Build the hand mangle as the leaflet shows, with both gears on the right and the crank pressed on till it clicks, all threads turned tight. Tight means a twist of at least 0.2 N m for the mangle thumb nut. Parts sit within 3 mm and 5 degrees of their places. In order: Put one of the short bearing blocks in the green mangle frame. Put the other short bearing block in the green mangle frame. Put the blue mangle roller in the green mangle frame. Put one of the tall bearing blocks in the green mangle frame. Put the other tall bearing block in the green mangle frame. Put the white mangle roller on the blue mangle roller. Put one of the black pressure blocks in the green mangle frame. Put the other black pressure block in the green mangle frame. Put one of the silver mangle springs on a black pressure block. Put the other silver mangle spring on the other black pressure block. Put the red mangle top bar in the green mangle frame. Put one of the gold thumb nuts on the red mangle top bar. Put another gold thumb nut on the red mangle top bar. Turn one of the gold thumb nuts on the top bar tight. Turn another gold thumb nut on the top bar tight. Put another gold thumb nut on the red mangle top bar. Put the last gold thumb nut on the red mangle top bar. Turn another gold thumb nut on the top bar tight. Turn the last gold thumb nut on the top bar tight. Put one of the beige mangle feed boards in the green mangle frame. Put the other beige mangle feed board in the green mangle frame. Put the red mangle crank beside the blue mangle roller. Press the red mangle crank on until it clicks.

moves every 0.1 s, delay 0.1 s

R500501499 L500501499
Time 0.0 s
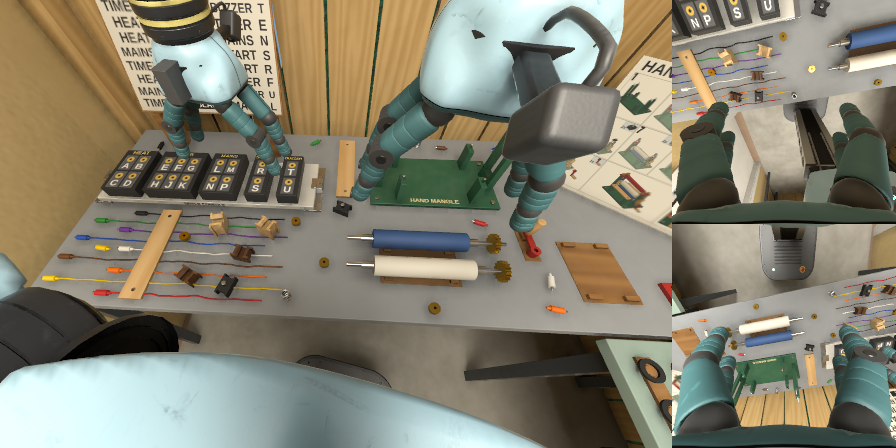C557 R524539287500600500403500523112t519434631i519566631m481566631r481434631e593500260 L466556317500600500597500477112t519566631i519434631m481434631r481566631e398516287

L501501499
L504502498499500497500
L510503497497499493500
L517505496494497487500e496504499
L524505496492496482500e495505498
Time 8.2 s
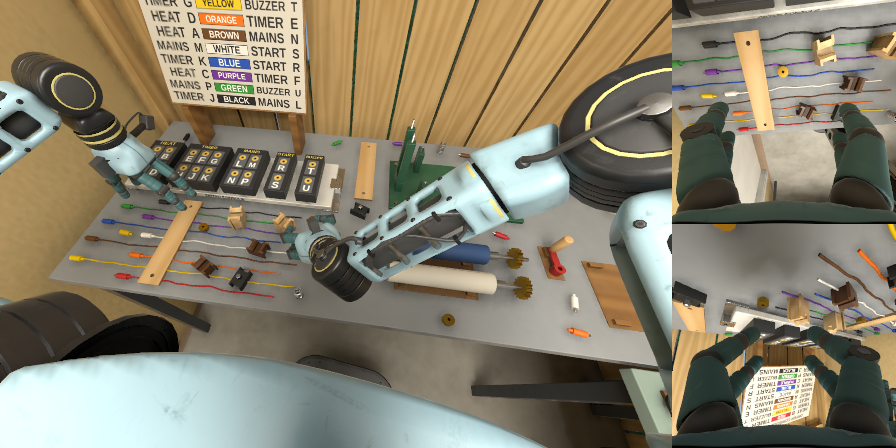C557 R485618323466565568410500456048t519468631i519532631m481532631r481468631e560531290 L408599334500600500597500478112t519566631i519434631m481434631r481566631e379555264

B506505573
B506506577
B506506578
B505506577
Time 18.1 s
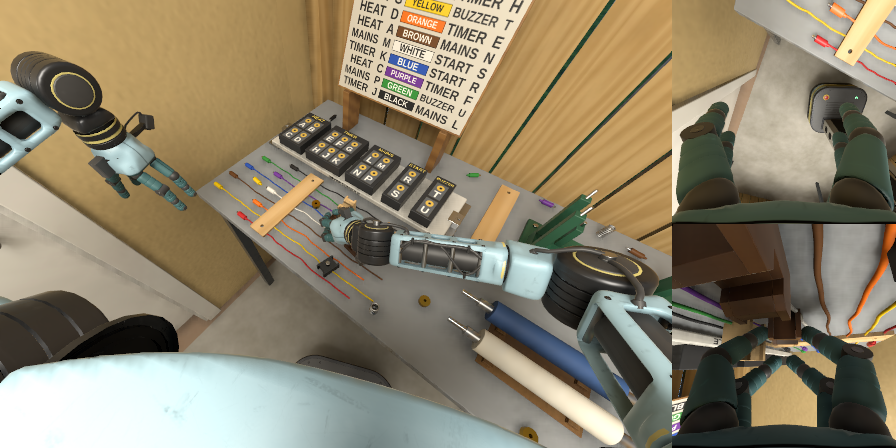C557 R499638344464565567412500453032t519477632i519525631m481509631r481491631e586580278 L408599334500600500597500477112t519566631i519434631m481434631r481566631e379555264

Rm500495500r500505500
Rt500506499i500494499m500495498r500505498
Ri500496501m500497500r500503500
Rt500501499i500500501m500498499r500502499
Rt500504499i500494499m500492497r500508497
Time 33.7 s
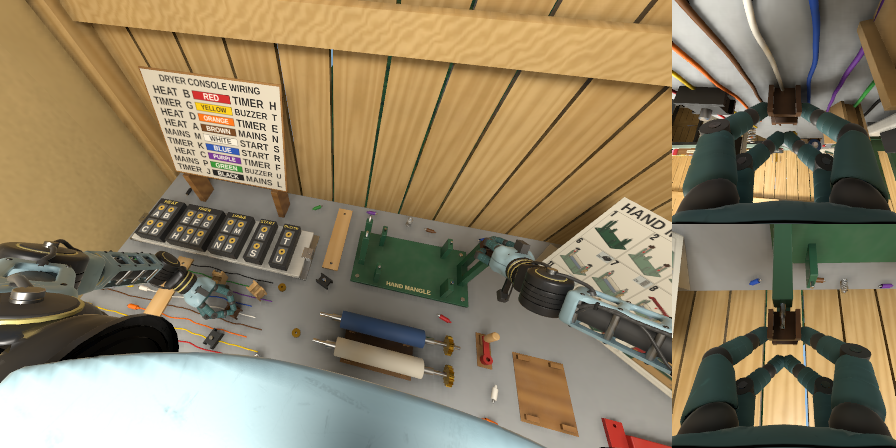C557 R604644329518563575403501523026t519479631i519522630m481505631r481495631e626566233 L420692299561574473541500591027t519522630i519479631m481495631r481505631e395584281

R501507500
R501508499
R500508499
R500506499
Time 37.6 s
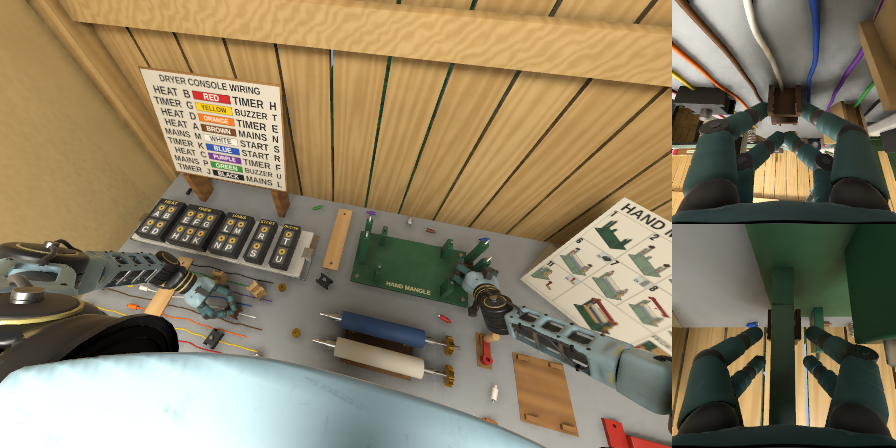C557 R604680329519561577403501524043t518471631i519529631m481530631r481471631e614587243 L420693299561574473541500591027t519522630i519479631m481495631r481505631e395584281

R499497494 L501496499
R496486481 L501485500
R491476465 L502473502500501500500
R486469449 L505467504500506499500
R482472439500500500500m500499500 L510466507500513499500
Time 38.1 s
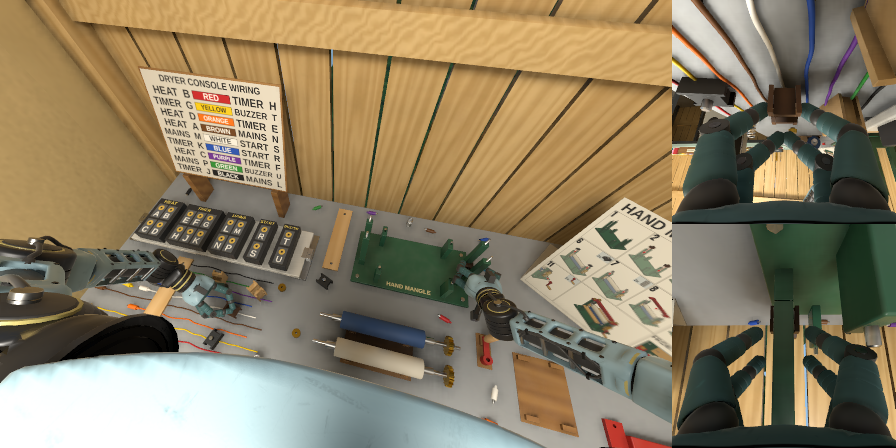C557 R602675321520562576403501524042t518471631i519529631m481530631r481471631e619582235 L421687300561575472541500591027t519522630i519479631m481495631r481505631e391577280

R479483432 L516469512500522499500
R478496433e507489473 L522472519500531500500
R479504440 L528472525500539500500
R483505454 L532471528500545500500
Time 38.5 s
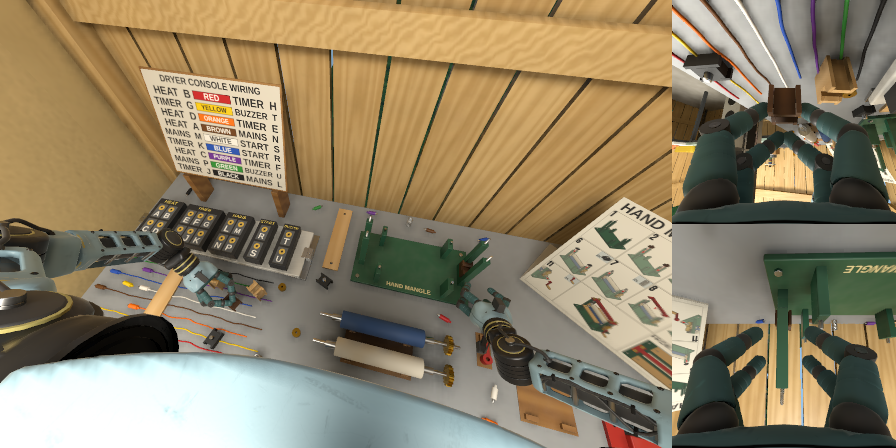C557 R596669299520562576403501524042t518471631i519529631m481529631r481471631e623577225 L426676305551574457564500576027t519522630i519479631m481495631r481505631e392573286

R490504473 L535470529500548500500
L535470529500549500500
L536469529500549501500
L536469528500549501500
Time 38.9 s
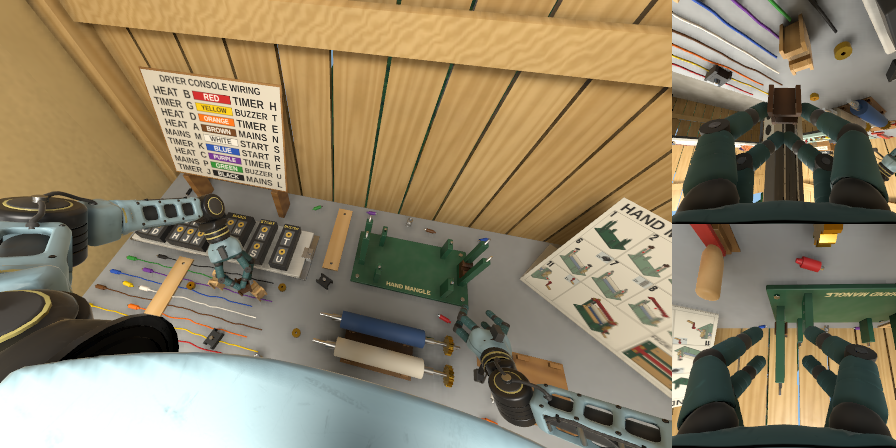C557 R592670290520562576403501524042t518471631i519529631m481529631r481471631e623577223 L437665314521574437595499530027t519522630i519479631m481495631r481505631e404574298

L537469527500549500500
L536469526499549500500e551493532
L536469526499549500500e552489528
L535469526500549501500
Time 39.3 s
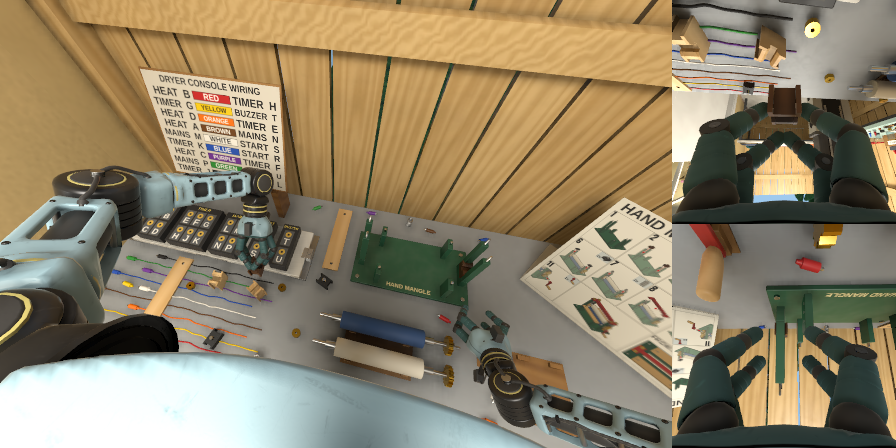C557 R592670290520562576403501524042t518471631i519529631m481529631r481471631e623577223 L448654324482574436596500472027t519522630i519479631m481495631r481505631e420572310

L535469525500549500500
L534469524500549500500
L534469523500548500500
L534469524500548500500e535478510
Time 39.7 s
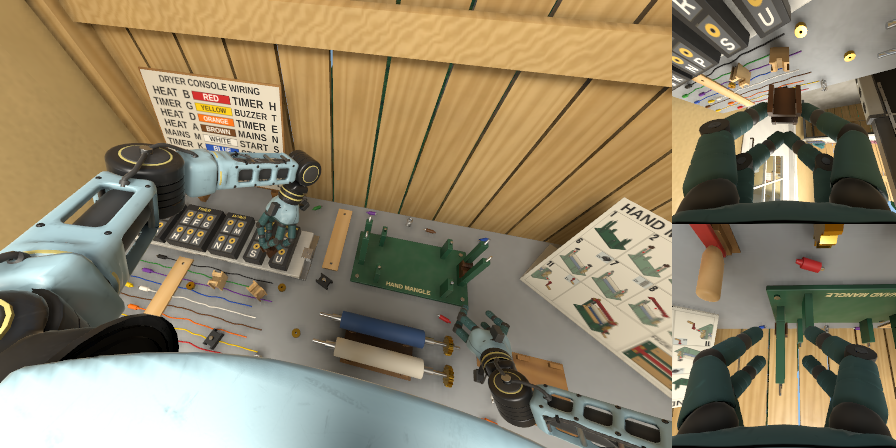C557 R592670290520562576403501524042t518471631i519529631m481529631r481471631e623577223 L459643334449574457564500423027t519522630i519479631m481495631r481505631e435567315

L533470523500548501500e533473509
L533470523500549501500e528472507
L533472521500548500500e522474505
L534476518500548500500e517477503
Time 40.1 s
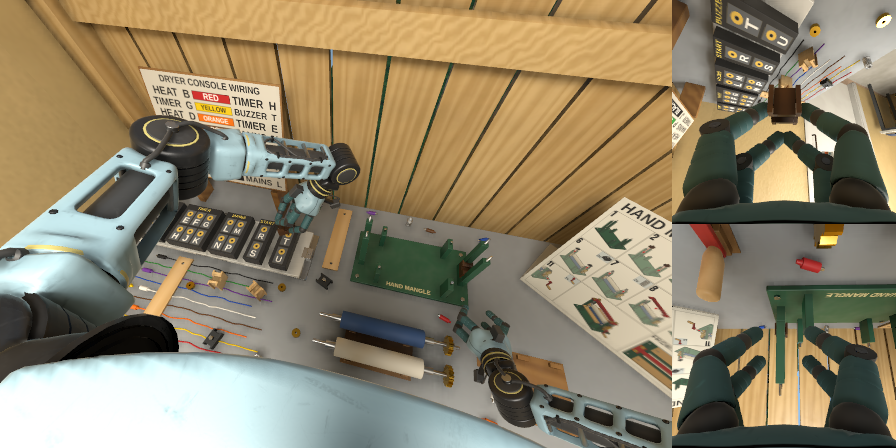C557 R592670290520562576403501524042t518471631i519529631m481529631r481471631e623577223 L470632343433574493511500401027t519522630i519479631m481495631r481505631e445558318

L536482514500548500500e512479501
L540489509500548500500e511483500
L543497503500548500500e513486500
L546504498500548500500
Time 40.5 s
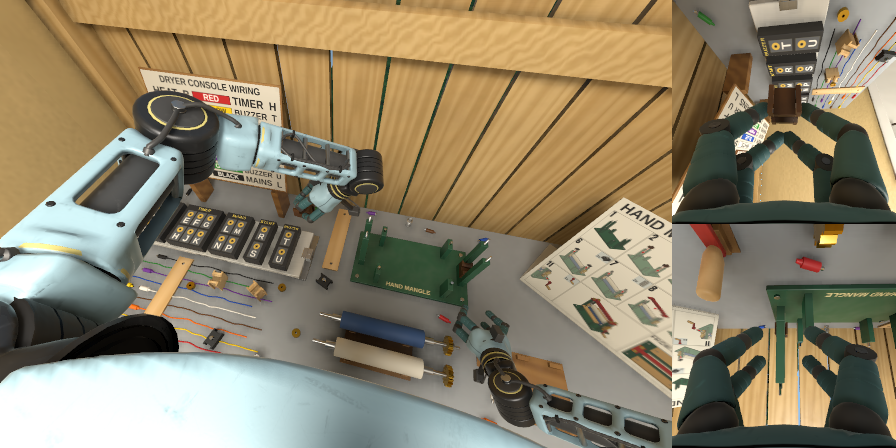C557 R592671290520562576403501524042t518471631i519529631m481529631r481471631e622578223 L484627350440574530455500411027t519522630i519479631m481495631r481505631e450553318

L547508495500549499500
R500500499 L548509494500548499500
L548510493500548499500e507492499
L548511493500548499500e506493500
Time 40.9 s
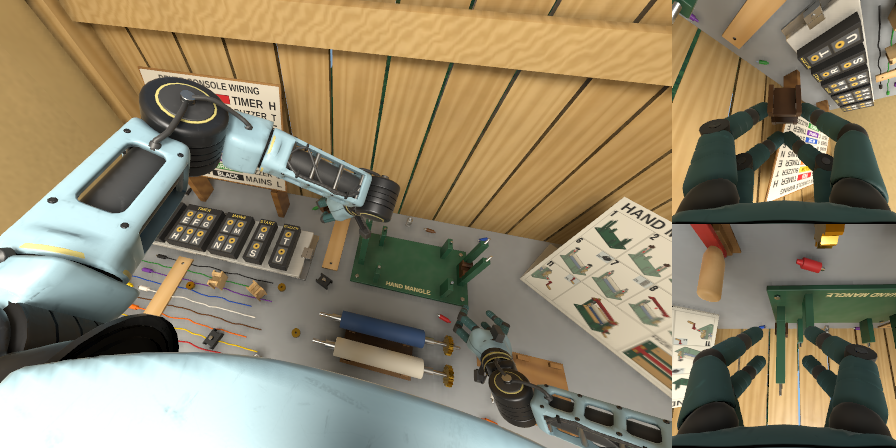C557 R592670290519562576403501524042t518471631i519529631m481529631r481471631e623577223 L501628350467574558413500451027t519522630i519479631m481495631r481505631e453549318

L546511494500547499500e502493500
L543512495500544499500e500496500
L535516496500537499500e501501500
L525523497500527499500
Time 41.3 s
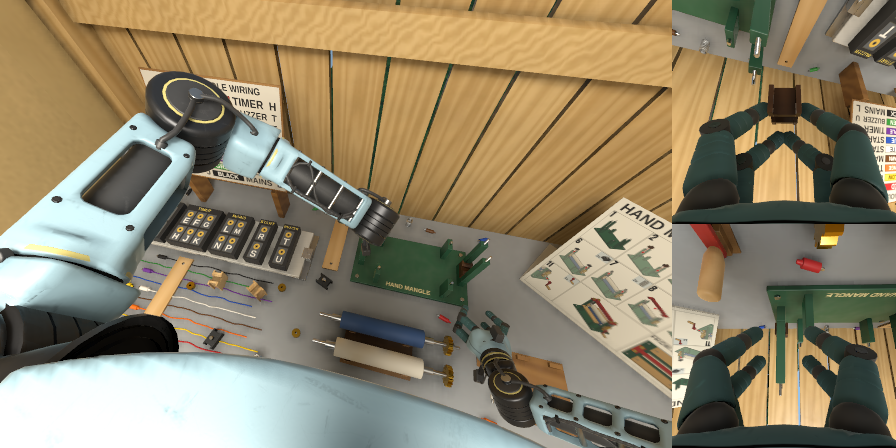C557 R592670290519562576403501524042t518471631i519529631m481529631r481471631e622577223 L518632348502574567400500504027t519522630i519479631m481495631r481505631e455548318

L514531499500515499500e502522499
L505532499e497528499
L500523500499501500500e495523499
hold
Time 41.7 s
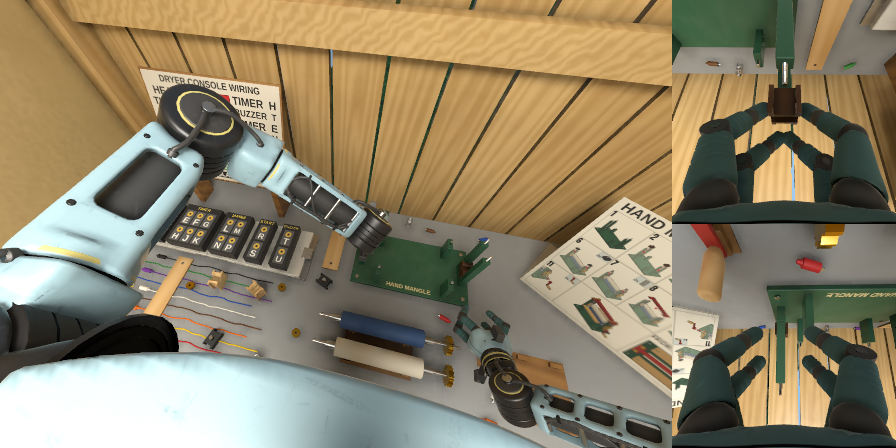C557 R592670290519562576403501524042t518471631i519529631m481529631r481471631e623577223 L524641348515574566403500522027t519522630i519479631m481495631r481505631e455555318

hold
L499501499500500499500
hold
hold
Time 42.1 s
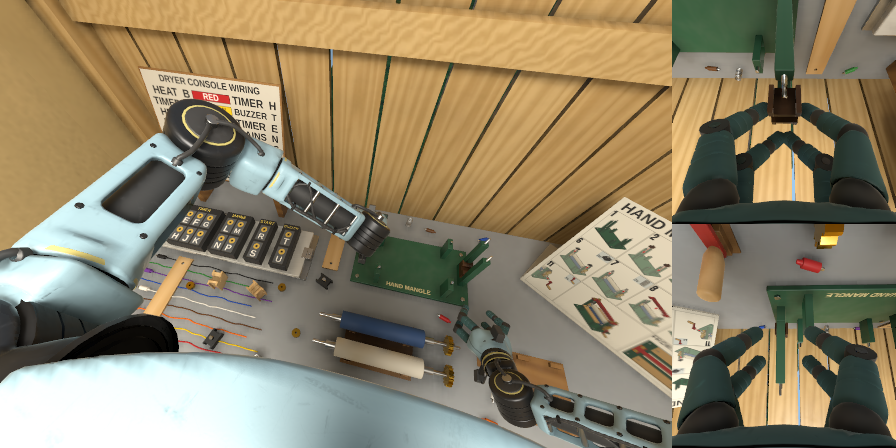C557 R592670290519562576403501524042t518471631i519529631m481529631r481471631e623577223 L524643348515574565403500522027t519522630i519479631m481495631r481505631e454556318

hold
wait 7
L499502499501500500500
L499504499503500500500
L499506499503500499500
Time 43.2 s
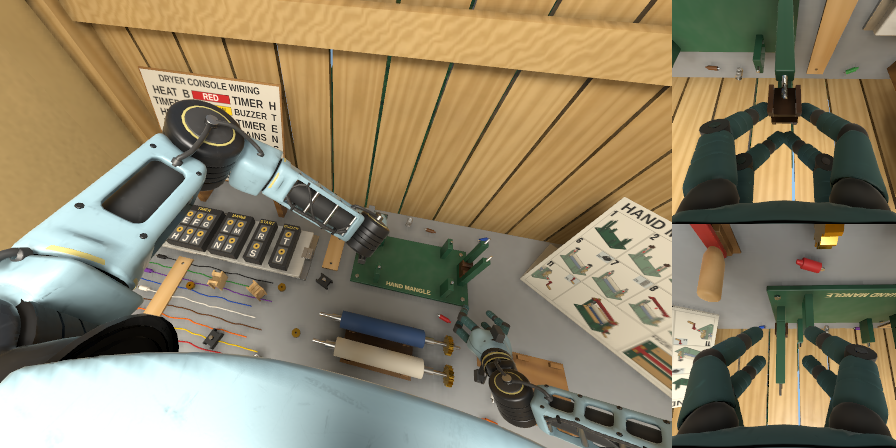C557 R592670290519562576403501524042t518471631i519529631m481529631r481471631e623577223 L524643348515574566403500522027t519522630i519479631m481495631r481505631e455557318

L499507499503500499500
L499506499
L498506499
L499506499
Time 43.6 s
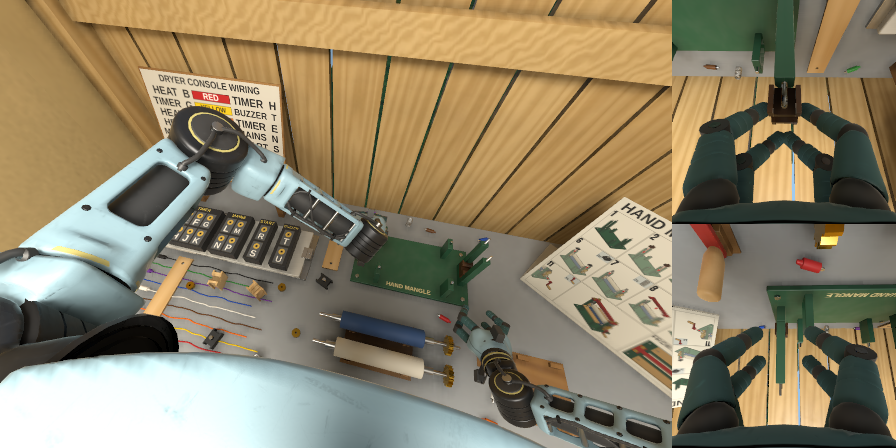C557 R592670290519562576403501524042t518471631i519529631m481529631r481471631e623577223 L523645348516572568403500522027t519522630i519479631m481495631r481505631e455559317

L499507499
L499506499e498508499
hold
L499501499
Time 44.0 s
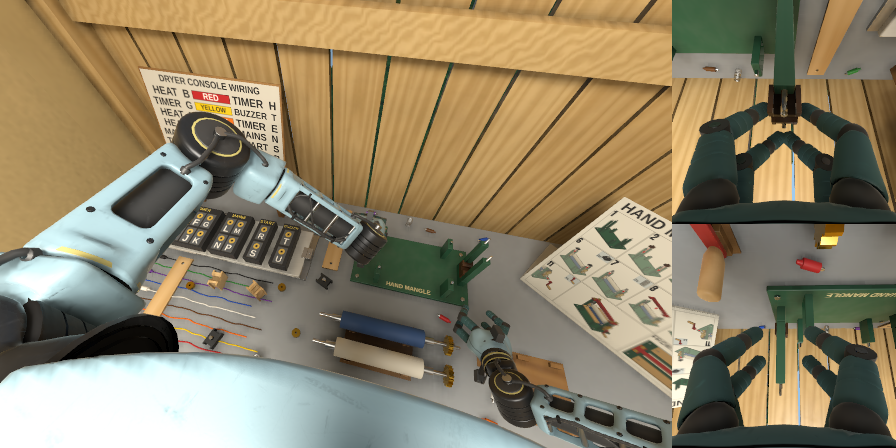C557 R592670290519562576403501524042t518471631i519529631m481529631r481471631e623577223 L523647348516572568403500522027t519522630i519479631m481495631r481505631e455561317

hold
hold
L499510499503500499500
L499520498507500499500e503522494
L499529497510500498500e503535490
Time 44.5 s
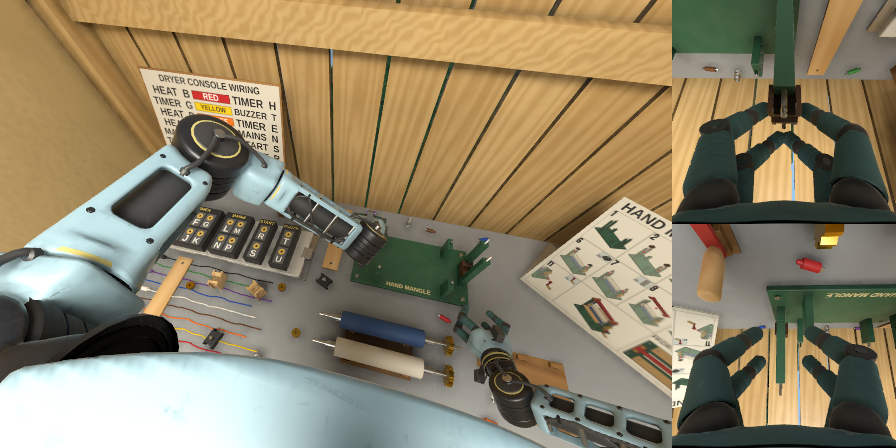C557 R592670290519562576403501524042t518471631i519529631m481529631r481471631e623577223 L523649348516571569403500522027t519522630i519479631m481495631r481505631e455564316

L499533496511500497500e501543486
L498537497509500497500e501543483
L498540498e503538482
L498546500e503539479
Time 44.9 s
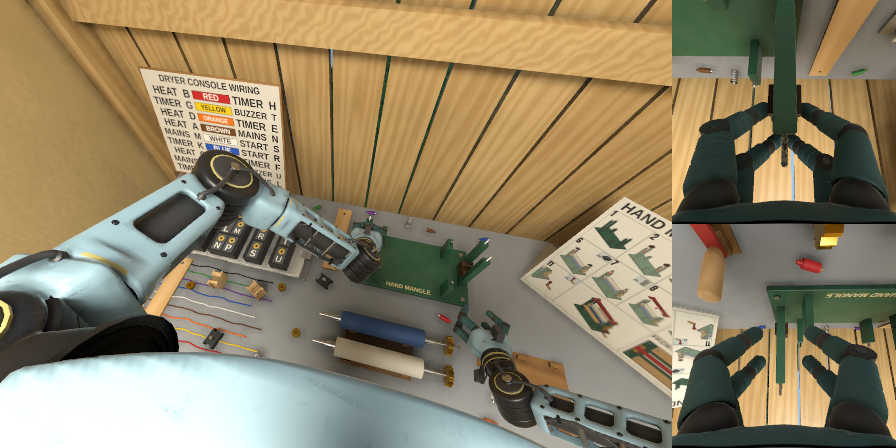C557 R592670290520561576403501524042t518471631i519529631m481529631r481471631e623577224 L524659348518561577402500522027t518522630i519479631m481495630r481505630e456578312

L500546501e505535479
L499540501e507528481
L498534501e510520483
L499527501
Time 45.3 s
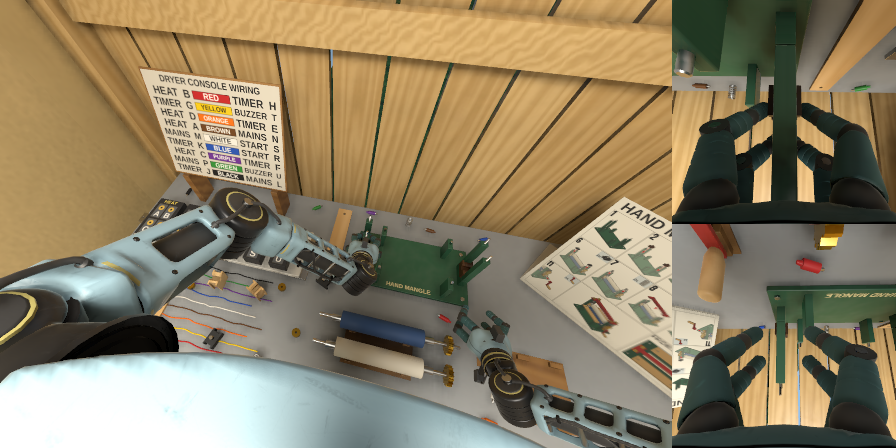C557 R592670290520562576403501524042t518471631i519529631m481529631r481471631e623577223 L523674347518561578402500522027t518522630i519479631m481495630r481505630e459589305

L499520501t500491498i500515495m500514493r500486493
Lt500490497i500517494m500516492r500484492
Lt500491498i500515495m500514493r500486493
L499502501t500490497i500516494m500516492r500484492
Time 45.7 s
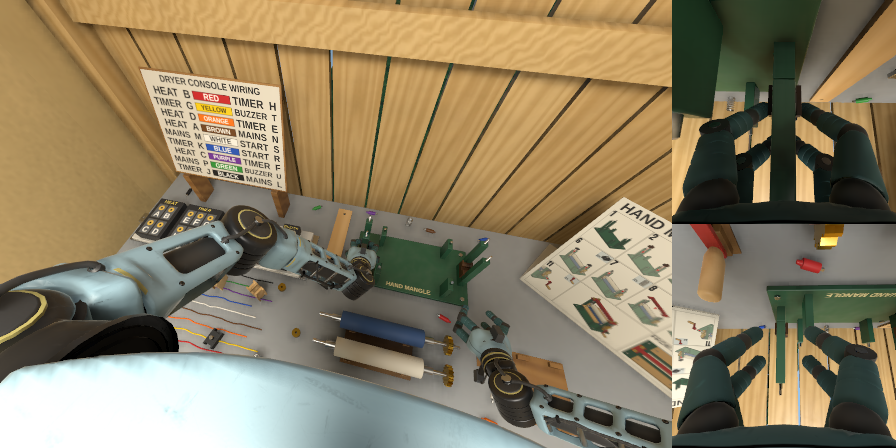C557 R592670290519562576403501524042t518471631i519529631m481529631r481471631e623577223 L523680347518561578403500522027t518522630i519479631m481495630r481505630e461592302

hold
hold
L500501500500500500500
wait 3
Lt500494498i500510497m500510495r500490495
Lt500499500i500502500m500502500r500498500
Lt500502500i500498500m500498500r500502500
Lt500504500i500496500m500495500r500505500
Lt500508500i500492500m500488500r500512500
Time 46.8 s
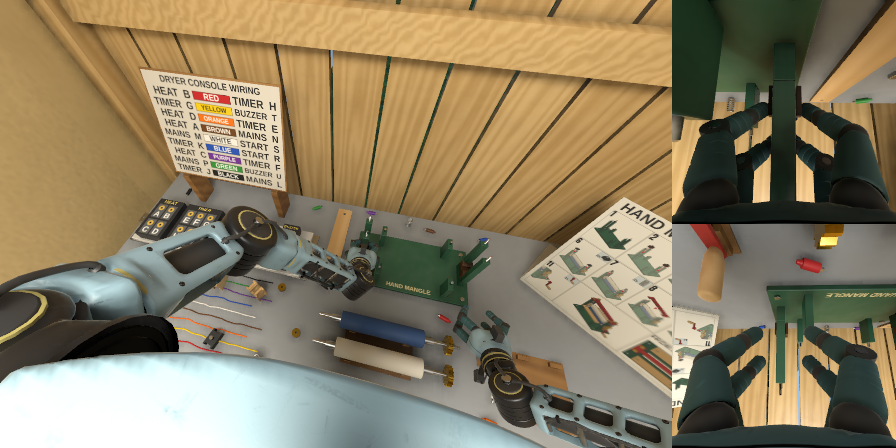C557 R592670290519562576403501524042t518471631i519529631m481529631r481471631e623577223 L523680347518561577403500522030t518524631i519477631m481493631r481507631e461592302

Lt500511500i500489500m500476500r500525500
Lt500506501i500494500m500475500r500527500
Lt500499500i500499500m500486500r500515500
R494501499498504501500t500491500i500509500m500509500r500491500 L497496494t500496500m500496500r500504500
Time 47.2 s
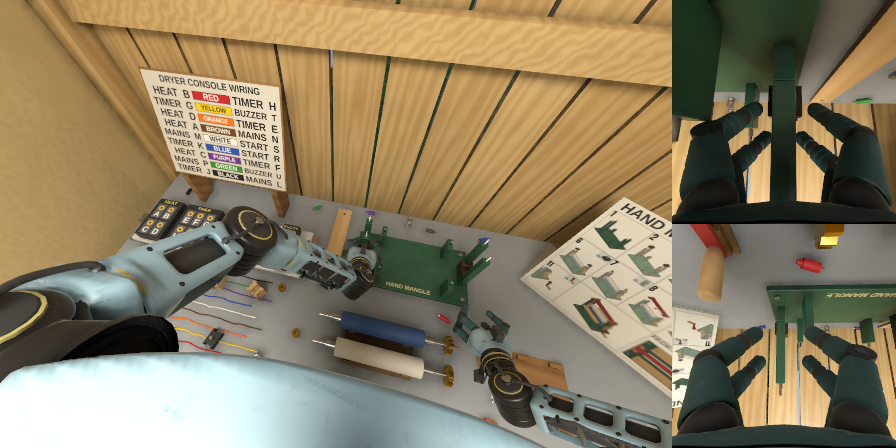C557 R592670290519562576403501524042t518471631i519529631m481529631r481471631e622577223 L523680347518561577403500522048t518533631i519469631m481472631r481529631e461592301

R481503500493514504500 L494486480499500500500r500498500
R467505500488525508500 L490472467
R455507500483533510500 L485457459
R450508499481537512500i500502500 L479446463e470474522
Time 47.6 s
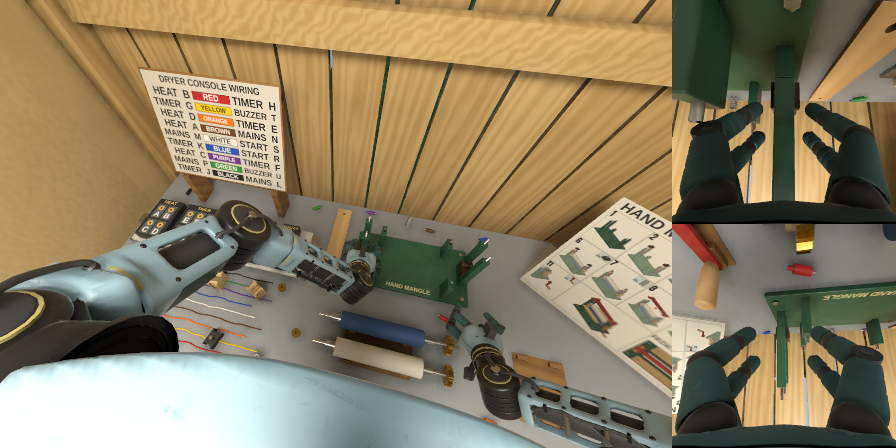C557 R586671290529569566409498542058t518462631i519537631m481537631r481463631e618584228 L521674340518562577403500523043t518529631i519470631m481471631r481530631e454588306

R448509499481538514500 L474436477e466465524
R448508498483539517500 L467435494e460459523
R449508499485539519500 L456442506e450458518
R450508499488539520500 L444458513e441464508
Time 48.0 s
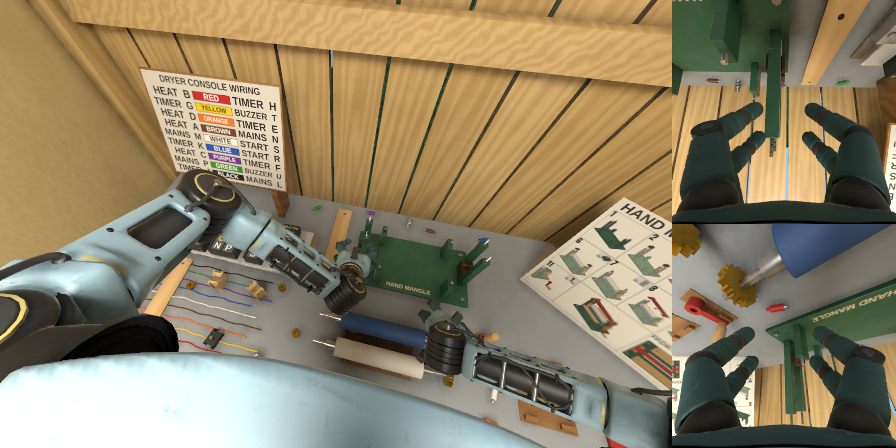C557 R569674289538586533437498578060t518462631i519538631m481538631r481462631e607597238 L512653333519562576403501523042t518529631i519471631m481471631r481529631e440575313

R451508499490538521500 L434482516e431479494
R452508498493538522500 L433504516e431496481
R452509497495538523500 L442521513e444508476
R455509497498537522500 L458525508e463511479
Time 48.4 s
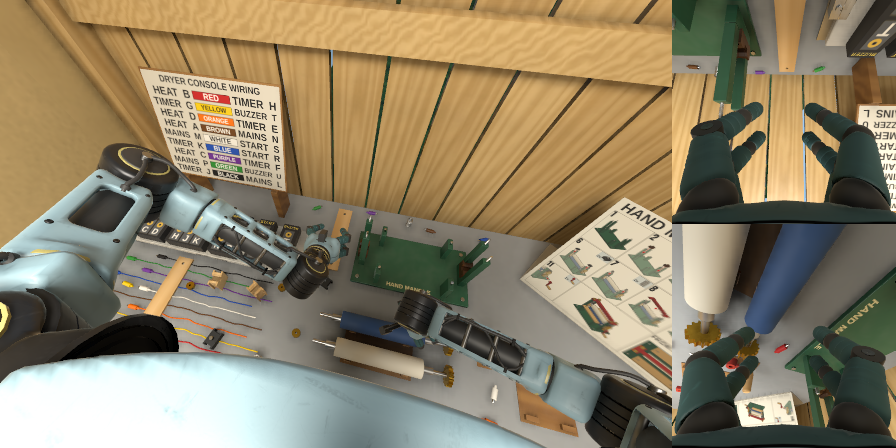C557 R552677288524597507480498598060t518462631i519538631m481538631r481462631e597604240 L491647338518562576403501523042t518529631i519471631m481471631r481529631e418570309

R459508498499534521500 L477518504e481508487
R468507498500528517500
R481505499501517511500
L500501499
